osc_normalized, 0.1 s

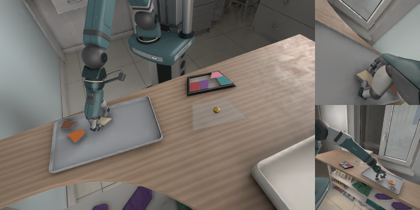R 599 196 9, 2 -2 -100, 94 35 1, 17, tips 16 24 106, 17 69 108, 6 44 71. Base. Camera 735 601 530, -46 -42 -78, -58 81 -9

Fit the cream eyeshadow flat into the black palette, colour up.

[-0.001, 0.002, -0.004, 0.078, 0.026, -0.127, 0.70, 0.000, 0.000, 0.000, 0.000, 0.000, 0.000, 0.000, 0.000, 0.000, 0.000, 0.000, 0.000]
